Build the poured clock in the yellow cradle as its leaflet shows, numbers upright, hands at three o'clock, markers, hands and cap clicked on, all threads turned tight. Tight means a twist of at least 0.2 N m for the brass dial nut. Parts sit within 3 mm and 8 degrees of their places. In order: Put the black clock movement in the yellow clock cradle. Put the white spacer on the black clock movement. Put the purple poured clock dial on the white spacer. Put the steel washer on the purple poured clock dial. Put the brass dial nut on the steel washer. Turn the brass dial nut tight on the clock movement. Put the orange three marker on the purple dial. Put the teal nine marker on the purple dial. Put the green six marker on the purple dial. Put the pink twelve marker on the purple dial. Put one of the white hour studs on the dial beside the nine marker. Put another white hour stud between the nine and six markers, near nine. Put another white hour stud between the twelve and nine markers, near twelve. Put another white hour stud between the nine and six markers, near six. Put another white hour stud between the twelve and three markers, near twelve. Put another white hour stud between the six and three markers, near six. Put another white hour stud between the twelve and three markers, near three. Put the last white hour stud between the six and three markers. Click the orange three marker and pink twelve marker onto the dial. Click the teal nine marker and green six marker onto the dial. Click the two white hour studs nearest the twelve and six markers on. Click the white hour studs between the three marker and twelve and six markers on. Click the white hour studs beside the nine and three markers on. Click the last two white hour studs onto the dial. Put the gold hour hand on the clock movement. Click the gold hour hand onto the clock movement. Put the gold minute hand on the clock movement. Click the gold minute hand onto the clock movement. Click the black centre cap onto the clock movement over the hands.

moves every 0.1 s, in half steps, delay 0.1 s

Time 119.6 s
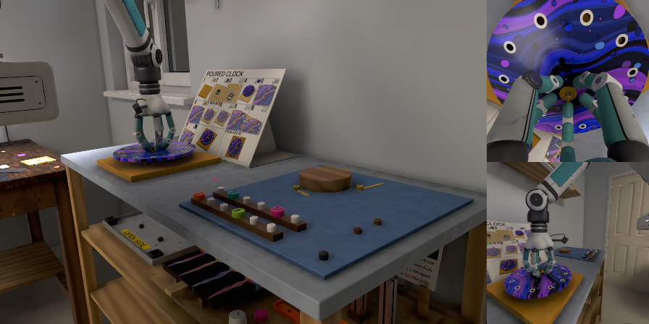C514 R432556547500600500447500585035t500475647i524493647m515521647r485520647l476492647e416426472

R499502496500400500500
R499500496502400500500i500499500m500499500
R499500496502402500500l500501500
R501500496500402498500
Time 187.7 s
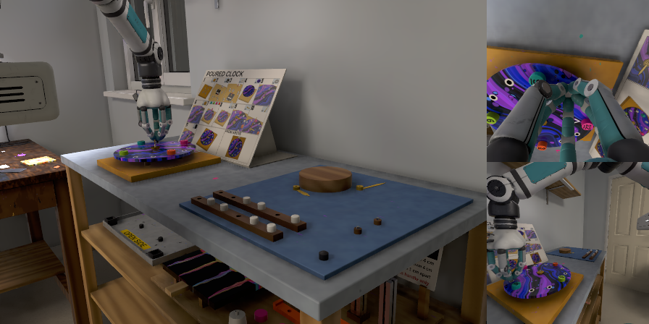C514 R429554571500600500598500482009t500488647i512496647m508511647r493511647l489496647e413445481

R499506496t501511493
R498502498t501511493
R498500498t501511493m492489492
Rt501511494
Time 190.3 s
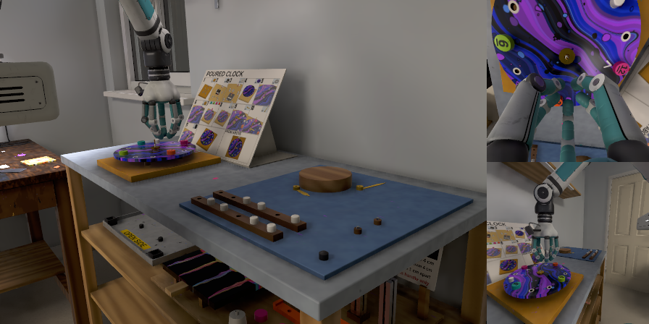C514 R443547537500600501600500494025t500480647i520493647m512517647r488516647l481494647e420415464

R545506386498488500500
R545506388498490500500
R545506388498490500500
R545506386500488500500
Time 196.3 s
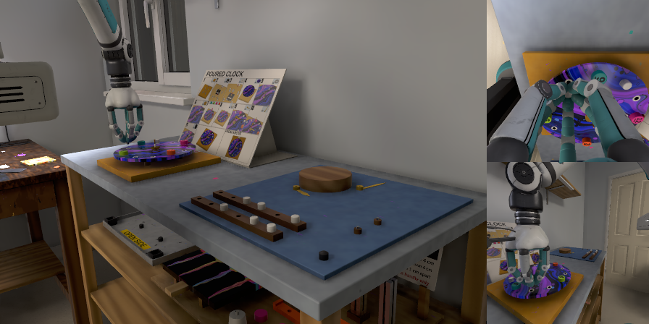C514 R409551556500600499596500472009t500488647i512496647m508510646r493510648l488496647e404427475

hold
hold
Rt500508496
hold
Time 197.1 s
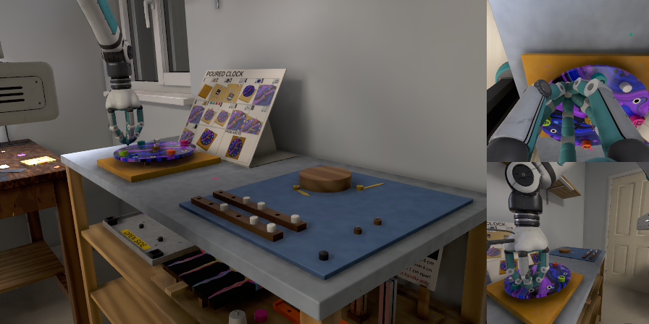C514 R410552556500600500596500472009t500487647i512496646m508510646r493510648l488496647e404428475

R498508498
R498508498
R501506496
R501502496
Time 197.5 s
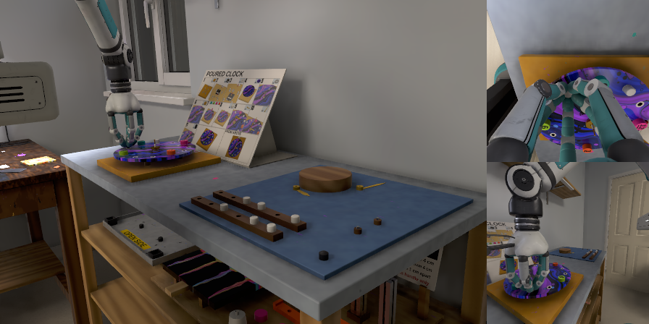C514 R409555556500600500596500472009t500487647i512496646m508510646r493510648l488496647e404429476

hold
hold
R498500498t500507497i494502497m496495497r504492495l508502496
Rt500502499i498501499m498498499r501497499l503501499
Rt500499500i501500500m500501500r500501500l499500500
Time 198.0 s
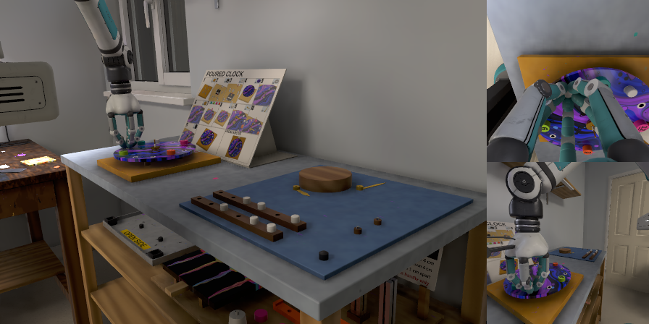C514 R409556556500600500596500472009t500487647i512496646m508510647r493510648l488496647e404429476

hold
R501498496t500499500m500501500r500500499
R501496496t500499500i501499500m501501500r499500500l499499500
R500494498t500497500i503499500m502502500r498502500l497499500
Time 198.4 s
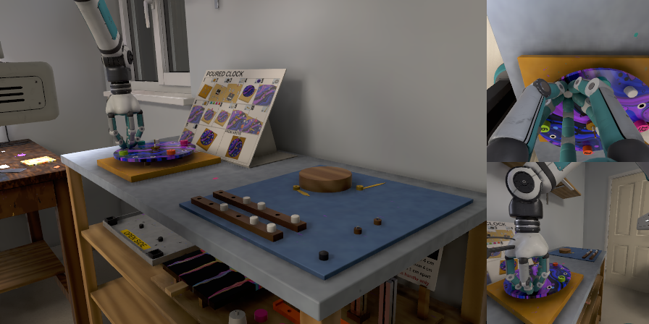C514 R409556556500600500596499472013t500486648i514495647m509512647r492512648l487496648e404429476

R500492498t500499499i501499499m501501499r499501499l499499499
R498484498t500496499i504499499m502503499r497504499l496499499
R501478492t500495499i505499500m503505500r496505499l495498499
R516470474500504500500m502504501r497504500
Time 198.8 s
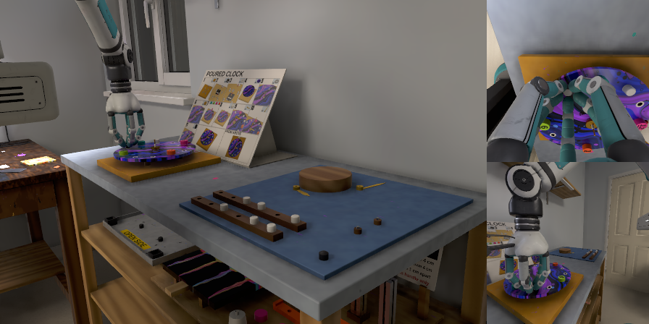C514 R409554556500600500596500472017t500484647i516494646m510513646r491513647l485495647e404428475

R536468451500510500500t500498500i502500501m501502500l497499500
R557478426500512500500
R572492408500514500500
R577500401500516500500
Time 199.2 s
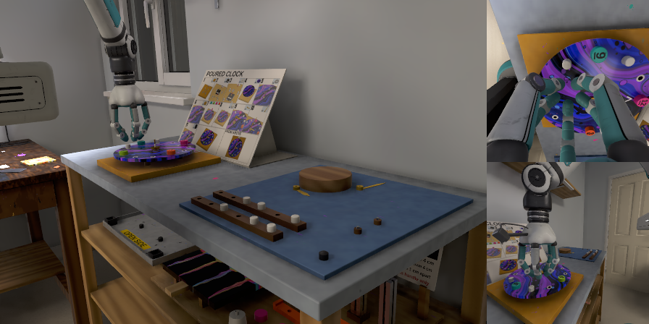C514 R417549546500600500594500466025t500479647i520494647m512517646r488517647l481493646e407419469

R575502399500516500500
R575502399500516500500
R575502399500516500500
R575502401498516500500
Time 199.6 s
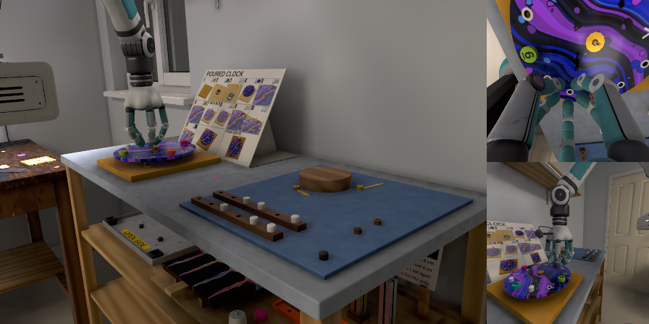C514 R434549524500600501589500455025t500479647i520494647m512517646r488517647l481493646e416409460

R575502401498516500500
R575504399498516498500
R575502399498516498500
R575502401500516500500
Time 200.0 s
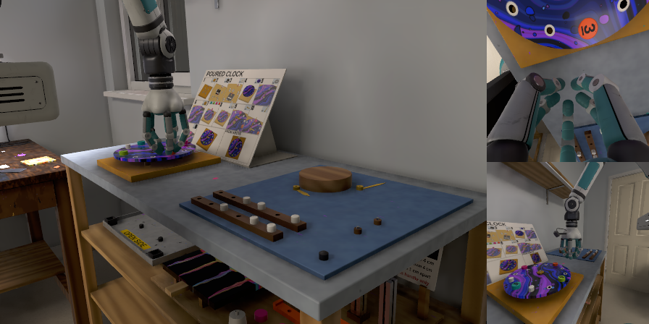C514 R451551502500600500583500444025t500479647i520494647m512517646r488517647l481493646e425404450

R577504401500516500500
R577504399498516500500
R577502401498516498500
R575502401498516498500
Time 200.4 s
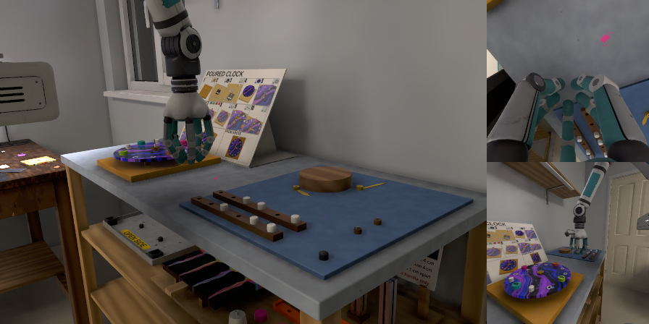C514 R468552480499600500575501434025t500479647i520494647m512517646r488517647l481493646e435401440

R575504401498516500500
R577504401500516500500
R574504403500516498500
R565502413498514498500
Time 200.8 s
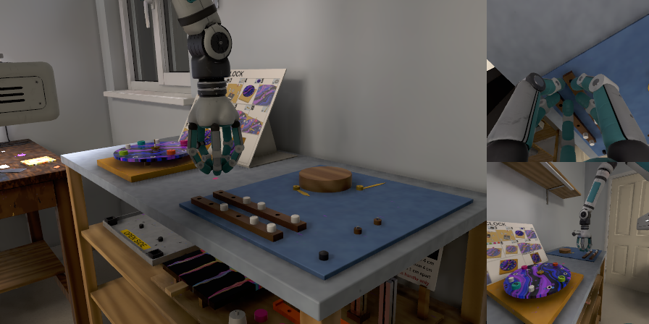C514 R485553459499600501566501425025t500479647i520494647m512517646r488517647l481493646e445401429

R554502430498512500500
R538500451498508500500
R523500471498504498500
R508500485
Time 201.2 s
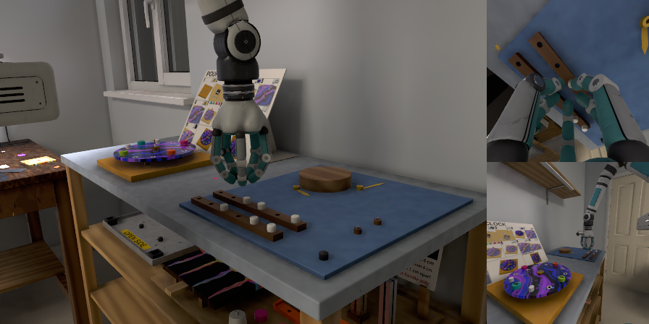C514 R497553444499600501559501420025t500479647i520494647m512517646r488517647l481493646e451402421

hold
hold
R498498500
R498500500
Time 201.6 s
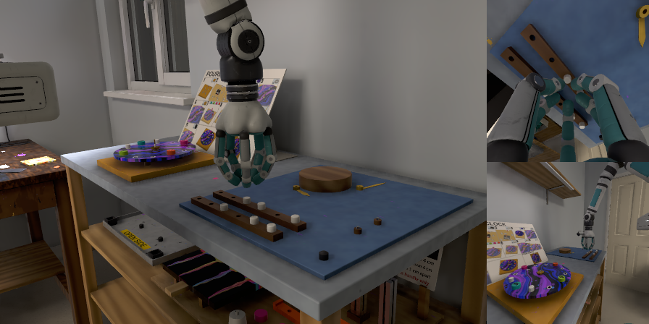C514 R499554441500600500559500419025t500479647i520494647m512517646r488517647l481493646e452403420

R498508500
R498516502
R499522504
R500524502
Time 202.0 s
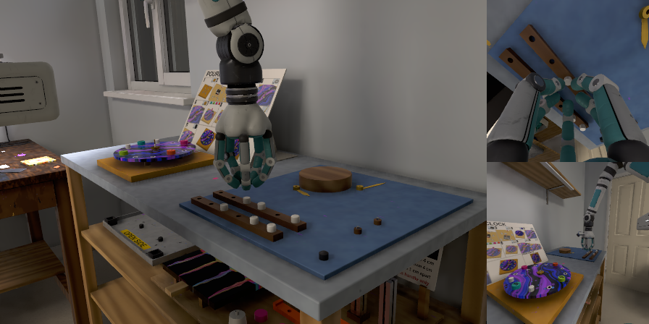C514 R498556442500600500559500419025t500479647i520494647m512517646r488517647l481493646e453404421

R498524500
R498522500t500502500i498500500r501498500l501501500
R498516498t500505500i495501500m498497501r503495500l504502500
R498510498t500505500
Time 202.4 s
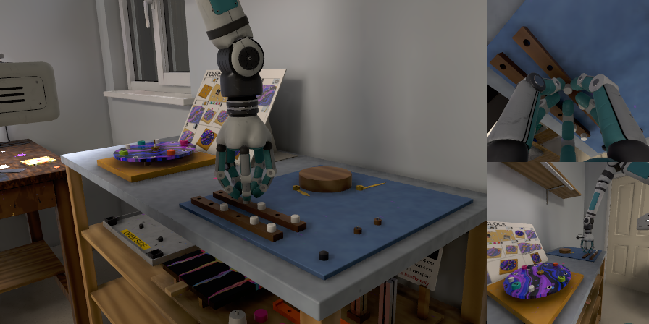C514 R498561442500600500559500419025t500480647i519494647m512517646r488517647l481493646e456408423

R500506498t500505500i495502500m497496500r503495500l505501500
Rt500505500i495502500m496495500r504495500l505501500
Rt500505500i495502500m497495500r504495500l505501500
Rt500500499i494502500m497495500r501499499l505502500
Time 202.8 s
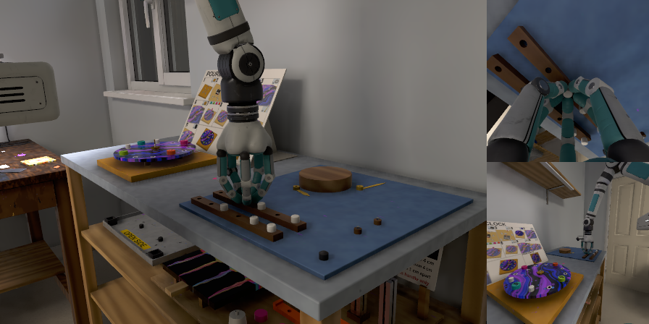C514 R499563442500600500559500419013t500486647i514495647m509513647r491511647l486495647e458409424

Rt500502499i497501498m498498498r503496498l502501499
Rt500506497i492502495m496494496r506492495l506502496
R498498500t500509495i488504492m493491493r509488492l510504493
R498486500t500510494i486505491m492489492r509487491l512504492
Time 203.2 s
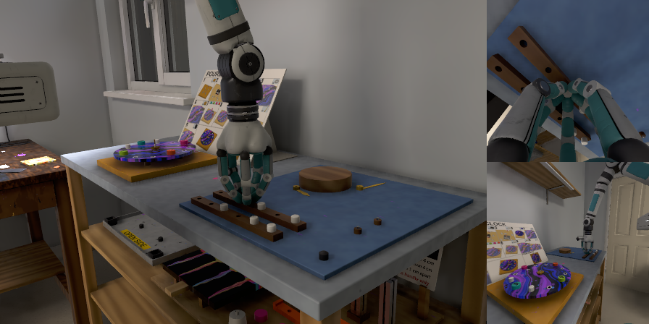C514 R499563442500600500559500419011t500487647i513496648m508511647r492511648l487496647e457409424

R495476503t500509495
R486470526
R475468553500498500500
R463476581500494500500
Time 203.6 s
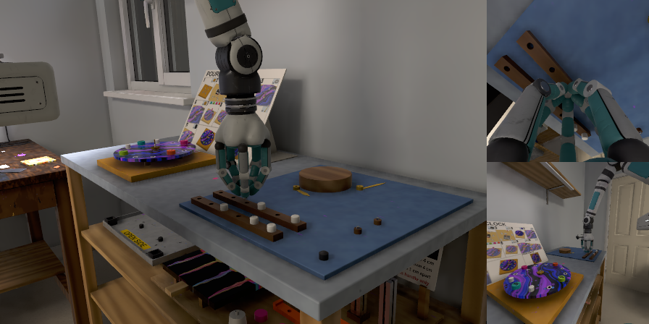C514 R497559445500600500559500419009t500488646i512496647m508510647r493510648l488496646e454406424

R453484600500494502500
R450488607502494502500
R450492607502494500500
R451492605502494500500
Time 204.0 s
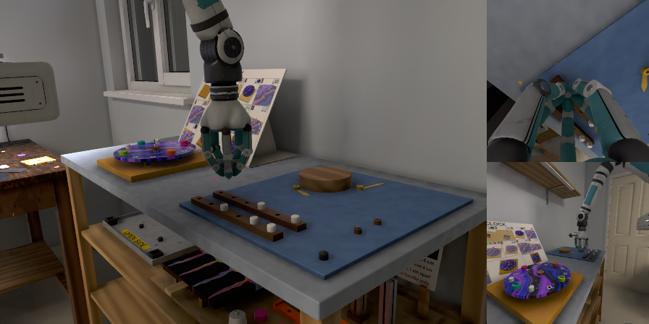C514 R488555466500600500562500422009t500488646i512496647m508510647r493510648l488496646e446405434

R451492605502494500500
R450492607502494500500
R450492607502494500500
R451492605502494500500
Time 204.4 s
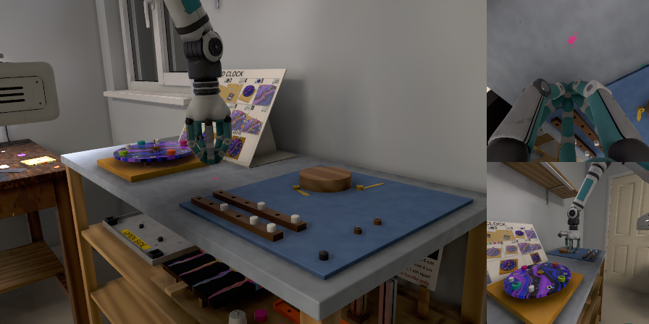C514 R477553491500600500566499425009t500488646i512496647m508510647r493510648l488496646e439407445

R451490605502494500500m492490493l511502494
R451492605500494502500
R451492605500494502500
R452492608502494500500
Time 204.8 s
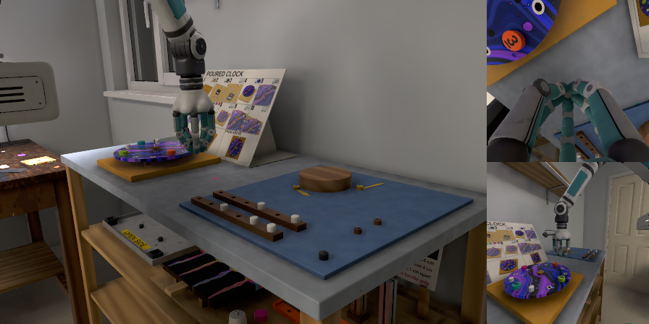C514 R466552515500600499569499428009t500488646i512496647m507510647r492510648l488496646e432413456

R452490608502494500500
R451490605502494500500
R451492605502494500500
R451492605502494500500
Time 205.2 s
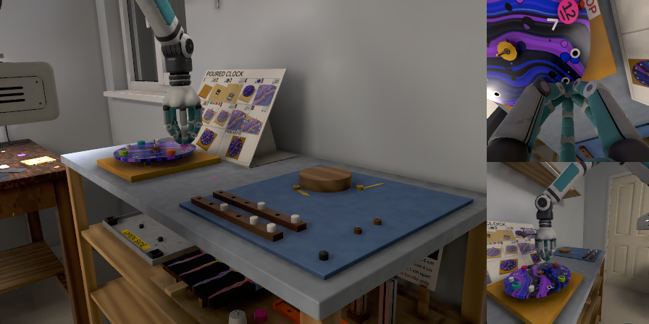C514 R455550540500600499572499431009t500488646i512496647m507510647r492510648l488496646e426422467

R453494604502494500500
R457496590502494500500
R464500571502496500500
R479504545502496500500
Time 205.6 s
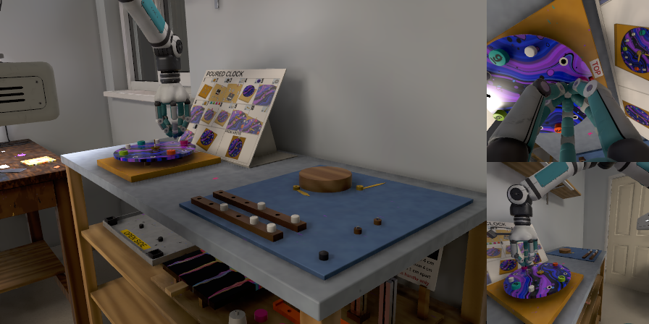C514 R444550563500600499576499435009t500488646i512496647m507510647r492510648l488496646e421437477

R488510522
hold
R500500500
hold
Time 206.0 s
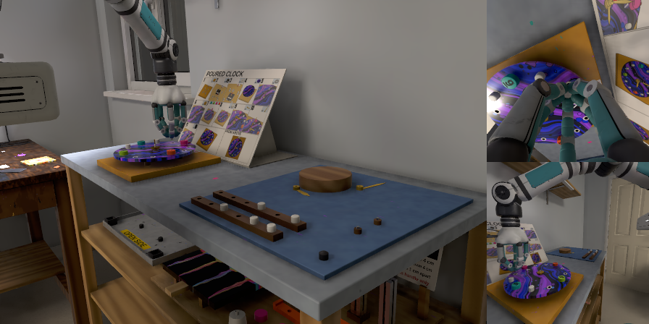C514 R441552570500600499577500436009t500488646i512496647m507510647r492510648l488496646e419445480

hold
R501500496
R501504496502500500500
R501508494
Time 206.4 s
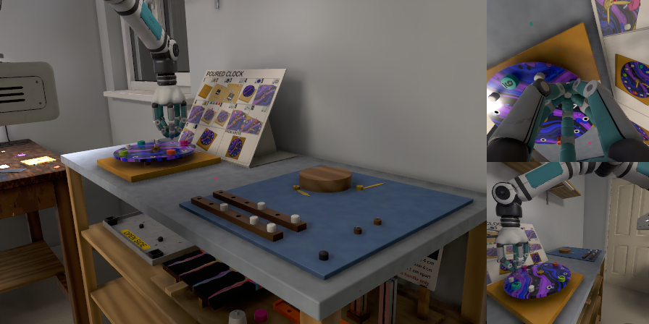C514 R441552570500600500577500436009t500488646i512496647m507510647r492510648l488496646e419446480

R501508496
R501508496
R500508498
R499506496
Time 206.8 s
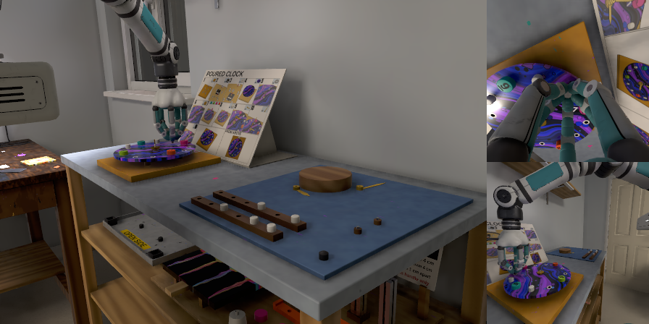C514 R441554570500600500577500436009t500488646i512496647m507510647r492510648l488496646e419446480

R499504496
hold
Ri487504492m492491493r509487491
hold
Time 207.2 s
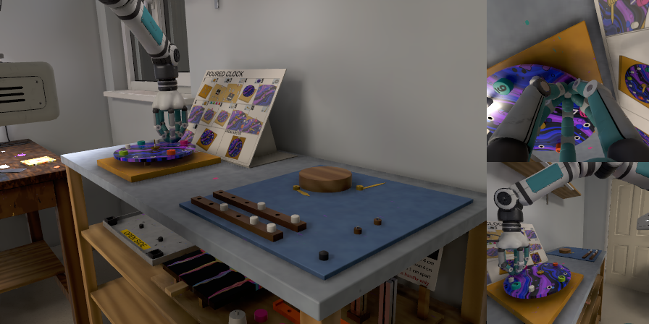C514 R441556570500600500577500436009t500488646i512496647m507510647r492510648l488496646e419447480

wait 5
R499498496t500504498i493502497m496495497r504493496l506501497
Rt500501500i499500500m500499500r500499500l501500500
Rt500499500i501500500m500501500r500501500l499500500
Rm500501500r500501500
R501498496t500499499i501500499m500501499r499501499l499500499
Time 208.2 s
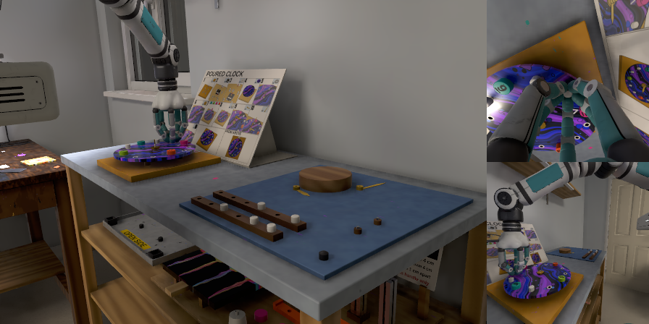C514 R441556570500600500577500436012t500486647i513495648m508511647r492511648l487495647e419447480

R501496496m500501499
R501494496t500495499i505498499m503504499r497504499l495498499
R499490496t500498500i503499499m501501500r498502500l498499500
R498484498t500496500i504499500m503503500r497504500l495499501
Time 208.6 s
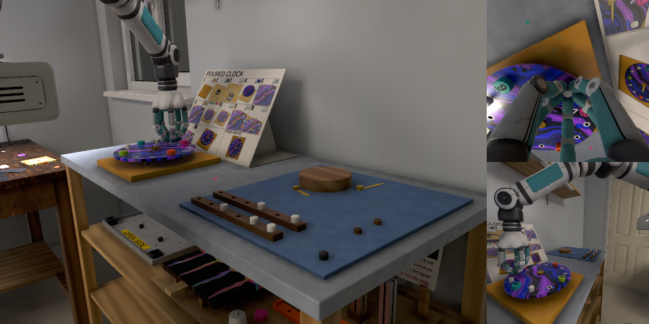C514 R441555569500600500577500436017t500483646i516495646m509513646r490513647l485495646e419447480

R501476494t500497501i503499501m502503501r498503500l497499501
R509470471
R519468442i502500500
R529478411
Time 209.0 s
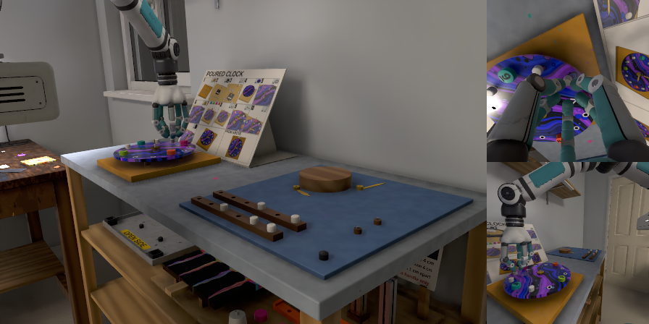C514 R443550565500600500577500436024t500480647i519494647m512516647r488516647l481494647e420441478

R536490390
R540498381
R540502381
R540502381
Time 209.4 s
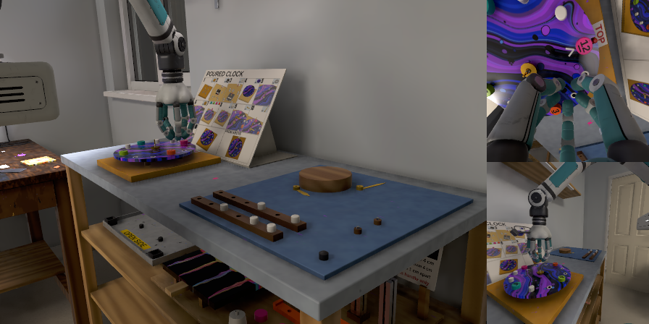C514 R451549542500600501577501436025t500480647i520494647m512517647r488517647l481493647e423423468

R540502381
R538502380
R538504380
R540504381
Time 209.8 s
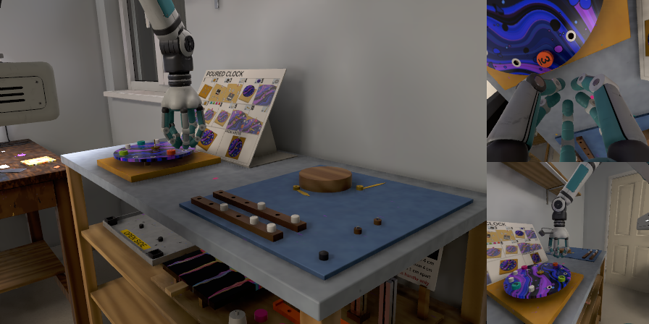C514 R460550515500600501577501436025t500480647i520494647m512517647r488517647l481493647e428411457

R540502381
R540502381
R540502381
R540504381
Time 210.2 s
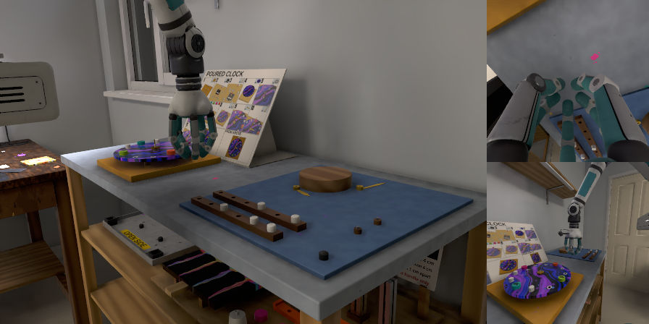C514 R469551489500600501577501436025t500480647i520494647m512517647r488517647l481493647e434404445

R537504382
R539502383
R540502381
R540504381
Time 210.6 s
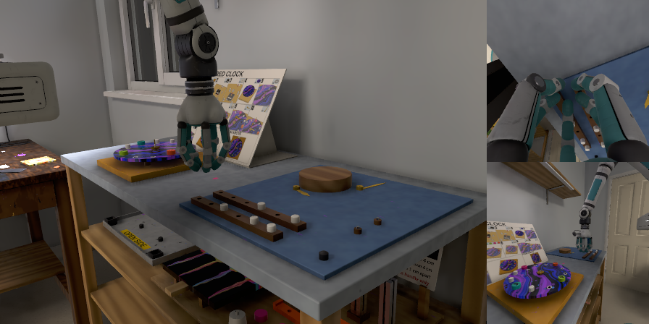C514 R477552463499600501577501436025t500480647i520494647m512517647r488517647l481493647e440400433

R537504384
R533502398
R530502418
R519502442
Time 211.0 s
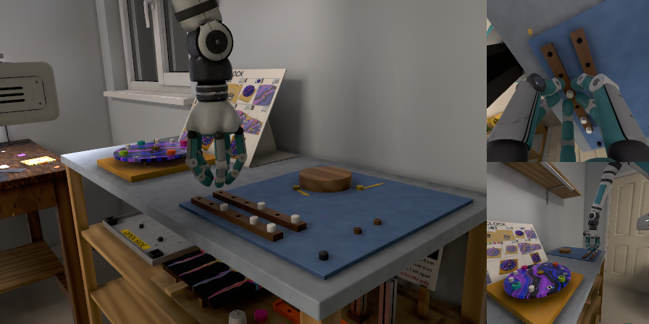C514 R485553439500600501577501436025t500480647i520494647m512517647r488517647l481493647e446398421

R512500465
R505498485
R501498494
hold
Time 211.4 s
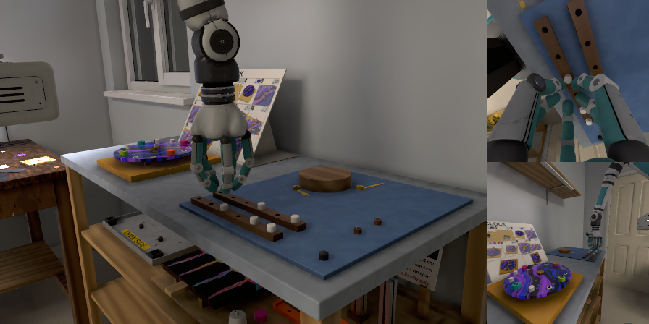C514 R488553433500600501577501436025t500480647i520494647m512517647r488517647l481493647e448398416

hold
hold
hold
R498500500
hold
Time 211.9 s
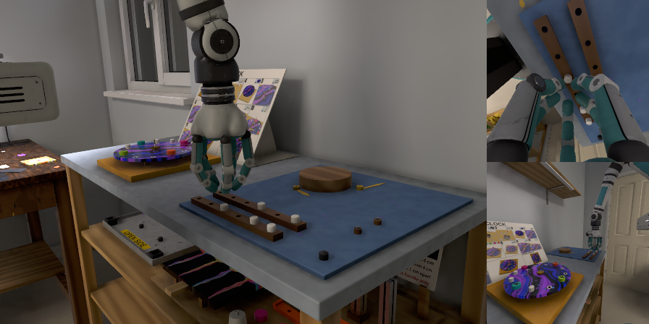C514 R488553433500600500577500436025t500480647i520494647m512517647r488517647l481493647e448398416

hold
hold
R500508500498498500500
R500516502498496500500
R497522504500496500500
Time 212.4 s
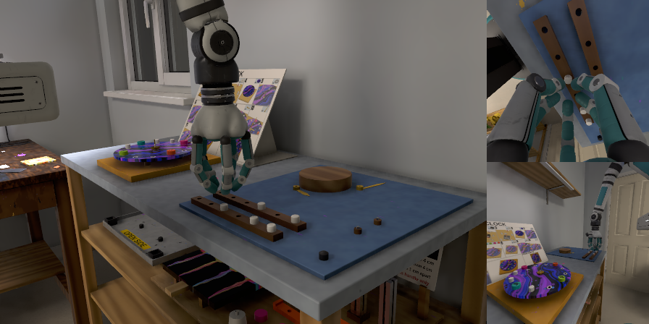C514 R488554433500600500577500436025t500480647i520494647m512517647r488517647l481493647e449399417

R498524502500496498500
R498524500
R498522500t500502500i498500500m499498500r502498500l502501500
R500518500t500506500i495501500m497495500r503495500l505502500
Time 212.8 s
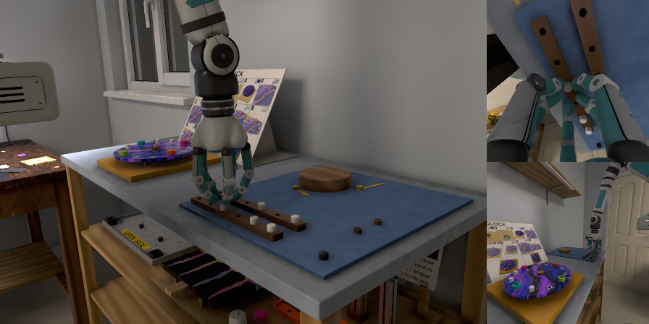C514 R487560434500600499579499438025t500480647i520494647m512517647r488517647l481493647e452403419

R500512498r503495500
Rt500506500i495502500m496495500r504495500l505502500
R498500498t500506500i495502500m496495500r504495500l505502500
Rt500506500i495502500m496495500r504495500l505502500
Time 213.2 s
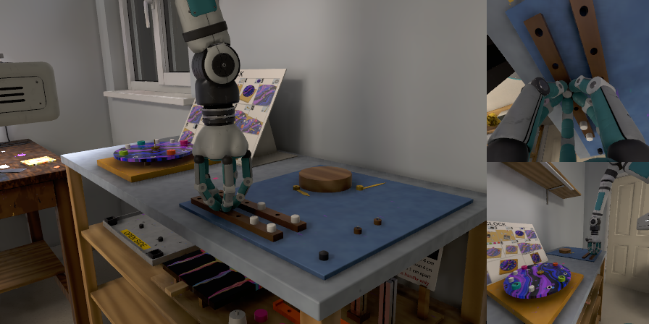C514 R488563434501600499579499438014t500486647i515495647m509512647r491512647l485495647e455405420

Rt500500499i495502500m499499499r501499499l501500499
Rt500504498i497501499m497495497r503495497l504501498
Rt500508495i493502495m494491494r506491494l509503495
Rt500511495i489503493m491488492r509488492l513504493
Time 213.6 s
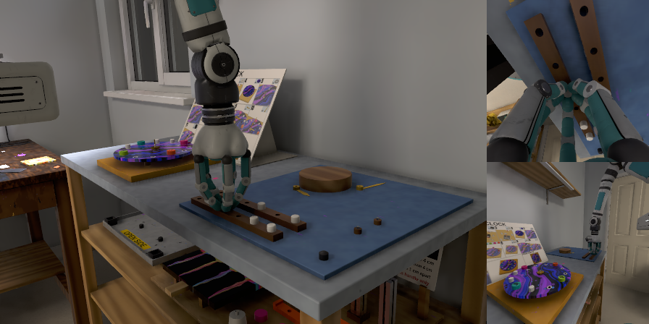C514 R488563434501600499579499438011t500487648i512496648m508511648r492511648l487496647e454405420

Rt500511494i488504492m491488491r510487491l514505492
R498492498
R498480498l513504493
R488470512500496500500m491488492
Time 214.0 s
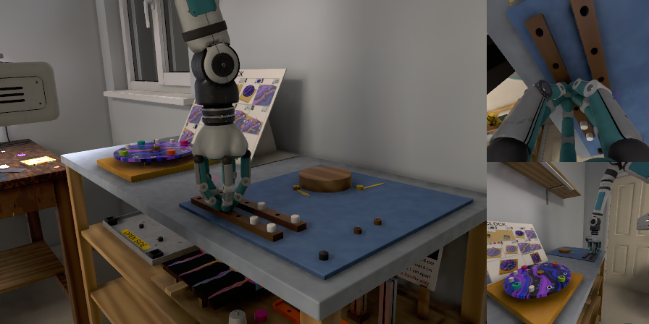C514 R488562434501600499579499438009t500488647i512496647m508510647r493511648l488496647e454404420

R469468540500492500500
R450472569500488500500
R435478589500482500500
R425482599502480502500
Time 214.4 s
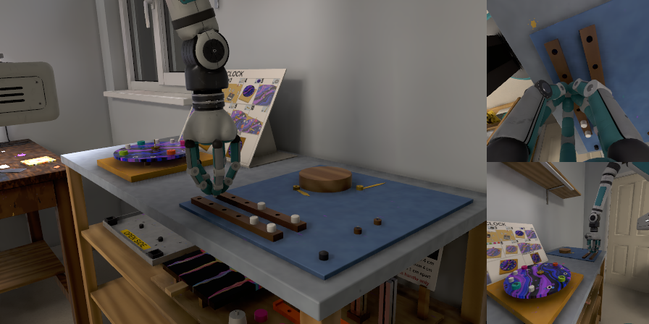C514 R481556442501600499582499443009t500488647i512496646m508510648r493511648l488496647e446400424

R421486603502482502500
R423488603502482500500
R423488603502480500500
R423488603502480502500
